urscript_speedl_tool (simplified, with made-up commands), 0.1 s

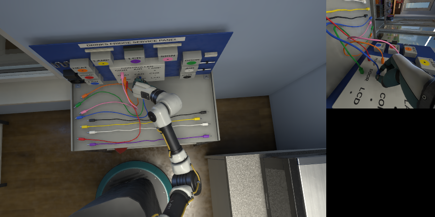R -99 1112 321, -12 61 78, -99 -3 -13, 0, tips 18 39 123, 16 60 126, 7 45 62, -10 43 56, -22 42 51. Base. Camera 1270, 0 98 18, 100 0 0

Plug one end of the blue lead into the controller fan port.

speedl(in_tool([-0.007, -0.004, 0.007, 0.02, -0.01, -0.03]), a=5)
rq_move(255)
set_thumb([0.013, -0.001, 0.006])
set_index([0.000, 0.000, 0.000])
set_middle([0.000, 0.000, 0.000])
set_ring([0.000, 0.000, 0.000])
set_little([0.000, 0.000, 0.000])
set_base([0.000, 0.000, 0.00])
